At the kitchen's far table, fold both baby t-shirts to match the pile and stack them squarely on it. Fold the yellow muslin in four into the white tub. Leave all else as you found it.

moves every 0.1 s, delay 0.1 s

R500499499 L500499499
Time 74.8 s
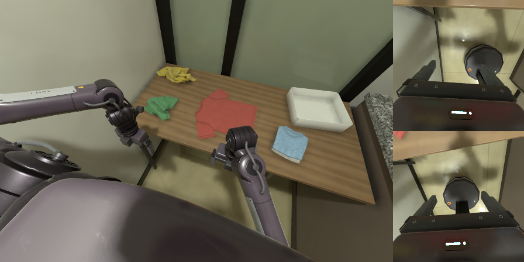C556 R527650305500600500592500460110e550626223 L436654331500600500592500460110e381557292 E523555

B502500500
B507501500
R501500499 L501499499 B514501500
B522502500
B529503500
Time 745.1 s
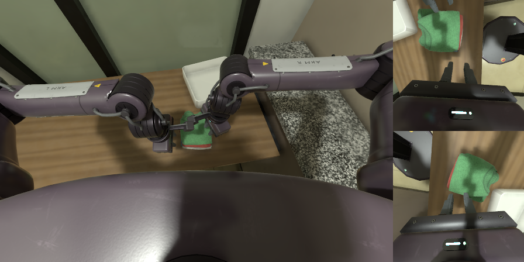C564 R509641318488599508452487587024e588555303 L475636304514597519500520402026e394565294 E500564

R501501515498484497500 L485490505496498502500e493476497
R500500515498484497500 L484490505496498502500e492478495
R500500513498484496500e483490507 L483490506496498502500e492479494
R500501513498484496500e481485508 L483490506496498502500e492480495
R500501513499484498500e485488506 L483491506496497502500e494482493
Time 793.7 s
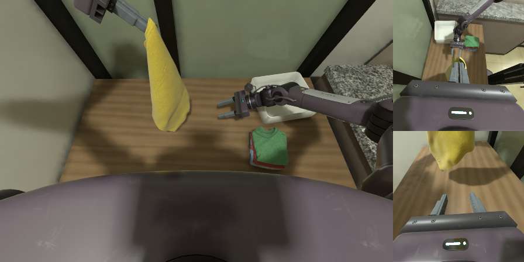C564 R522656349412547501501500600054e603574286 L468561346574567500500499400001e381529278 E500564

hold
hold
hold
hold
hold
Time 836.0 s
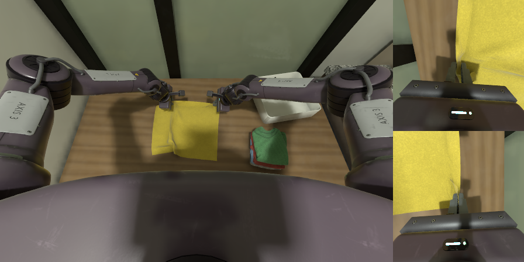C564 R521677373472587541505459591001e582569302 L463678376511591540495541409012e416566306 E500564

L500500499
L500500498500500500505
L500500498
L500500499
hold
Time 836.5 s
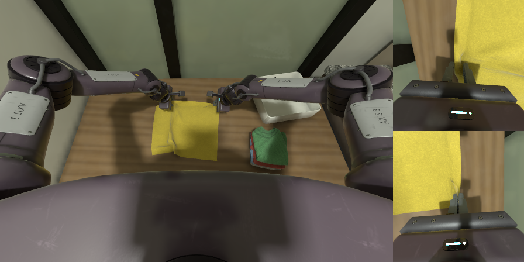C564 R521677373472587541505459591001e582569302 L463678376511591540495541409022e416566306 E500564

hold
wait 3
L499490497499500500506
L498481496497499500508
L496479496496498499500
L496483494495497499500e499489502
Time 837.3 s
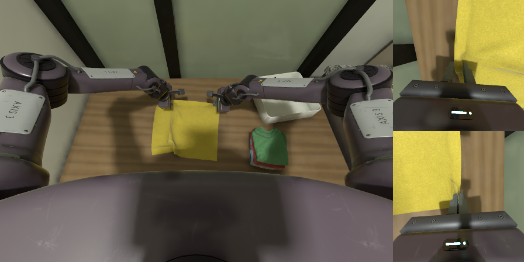C564 R521677373472587541505459591001e582569302 L463674376511592538496539408022e415564306 E500564

L495487494494495500500
L495492494494493500500
L495495494495492500500
L494495494495491500500
L494495494494491500500
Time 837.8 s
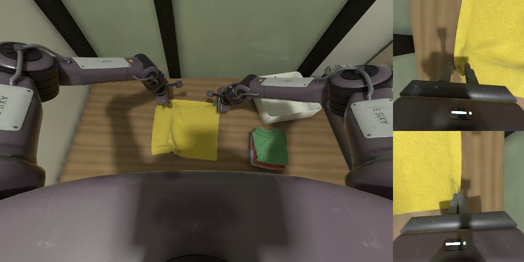C564 R521677373472587541505459591001e582569302 L461668373508595530506529405030e413559306 E500564

L494495494494492500500
L494496493494492501500
L495497493494491501500
L495498493494492500500
L495498493495492500500
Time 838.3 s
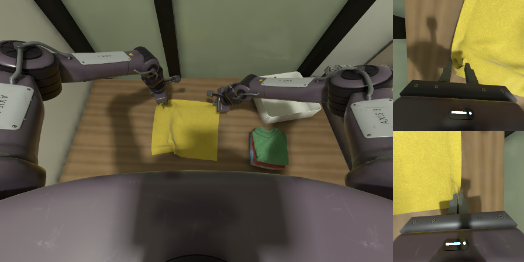C564 R521677373473587541505459591001e583569302 L457666370503598519523517404030e415559307 E500564

L495498494495493500500
L496499494495494500500
L496499495496494501500
L496499495497495501500
L497499496498497500500
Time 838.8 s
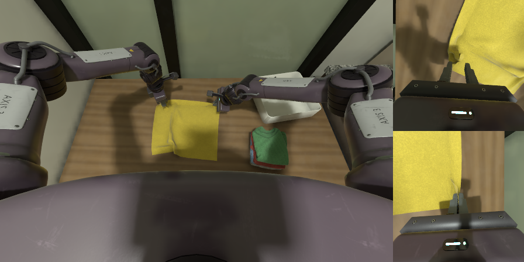C564 R521677373473587541505459591001e583569302 L455666368501599511535510407030e417560307 E500564

hold
hold
hold
L502503501499501500491
L503506502498503500500
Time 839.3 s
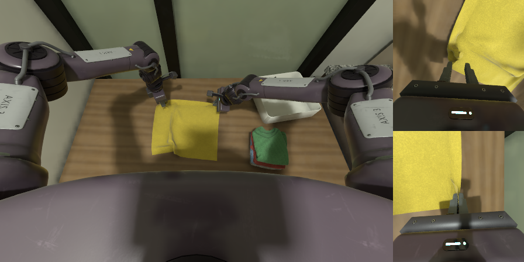C564 R521677373472587541505459591001e583569302 L454666367501600509537508407030e417560307 E500564

L503509502497504501500
L503510502496504501500
L503512502496504501500
L502514501496504500500
L502514500498502500500
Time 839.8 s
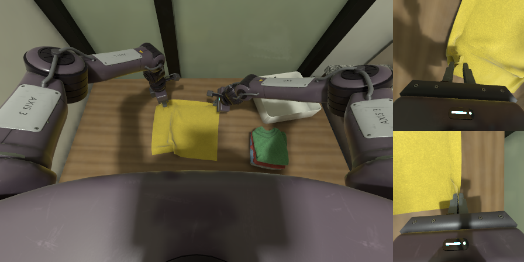C564 R521677373472587541505459591001e582569302 L456673369500600501530501405021e430566309 E500564

L501514499
L500513499
L500510499
L500505498
hold
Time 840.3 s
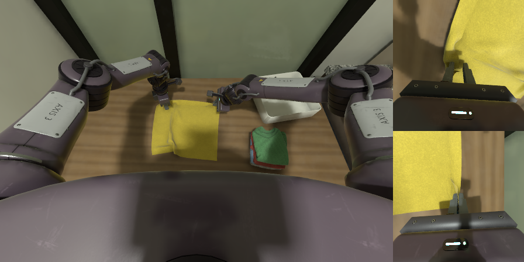C564 R521677373472587541505459591001e583569302 L456680370500600500529500404021e435571308 E500564

hold
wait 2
L498499497
hold
hold
L499498497
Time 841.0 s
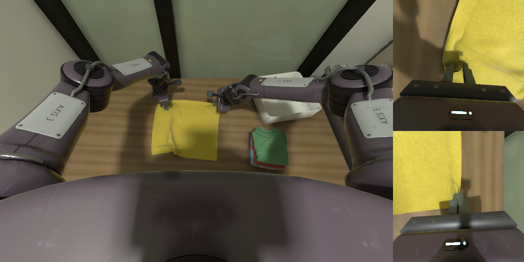C564 R521677373472587541505459591001e582569302 L456680370500600500529500404021e435571308 E500564

hold
hold
hold
L500496496500503500495
L500494495500506500493
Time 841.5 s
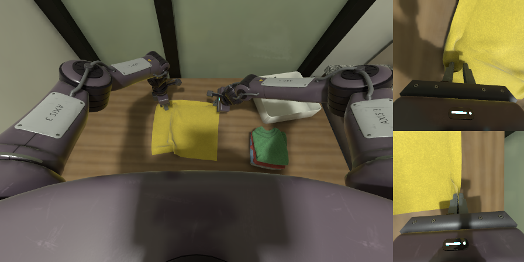C564 R521677373472587541505459591001e582569302 L456680369500600500527500404021e434570308 E500564

L499494495500507500500
L500497494500508500500
L500499494500509500500
L500500495500508500500
L500503495500506500500
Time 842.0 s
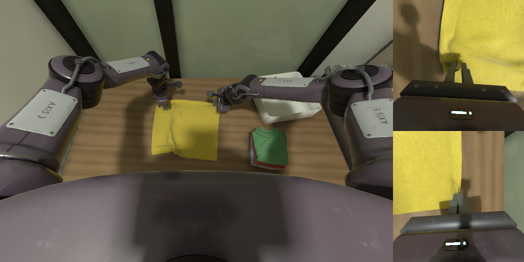C564 R521677373472587541505459591001e582569302 L456679368500600500512500401014e432568309 E500564

L499505496500504500500
L499504497500503500500
L500500498500501500500
hold
hold
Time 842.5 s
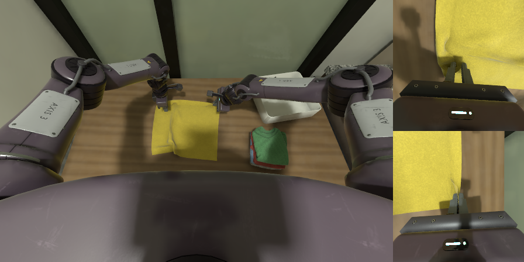C564 R521677373472587541505459591001e582569302 L456680367500600500508500400014e432569308 E500564

hold
L499500498
L499501498
hold
L500500497
L500501497
hold
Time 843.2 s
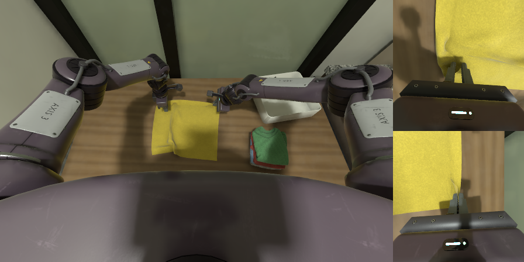C564 R521677373472587541505459591001e582569302 L456681367500600500508500400014e433570308 E500564

hold
L500500498
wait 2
L499499498
hold
L499499498500500500496
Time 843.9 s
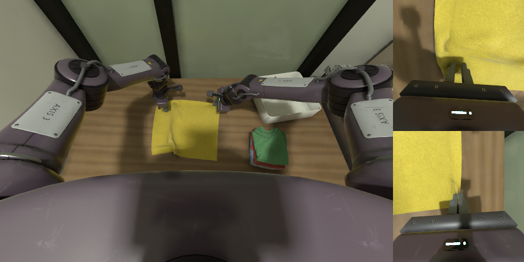C564 R521677373472587541505459591001e582569302 L456682367500600500508500400014e433570308 E500564

L499500497
L500501497500500500494
L500501496
L500501495500500500497
hold
L499501496
